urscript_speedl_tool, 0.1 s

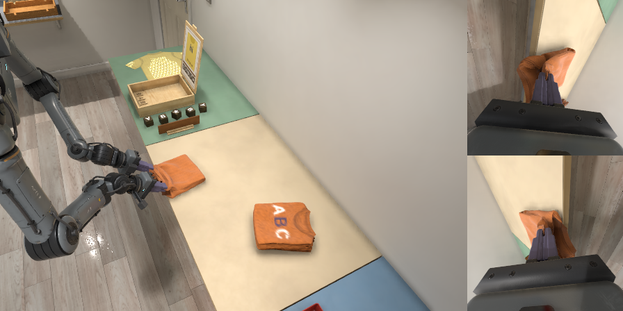R -237 996 794, 61 65 46, -56 76 -33, 3. L -308 999 897, 70 65 30, 56 -76 33, 4. Base. Camera 1861, 3 71 70, 100 -5 0

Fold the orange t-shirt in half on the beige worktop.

speedl(in_tool([0.012, -0.004, 0.035, 0.01, -0.02, -0.03]), a=5) # right
rq_move(255) # right
speedl(in_tool([-0.005, -0.003, 0.021, -0.01, 0.01, -0.03]), a=5) # left
rq_move(255) # left
set_base([0.000, 0.000, 0.00])
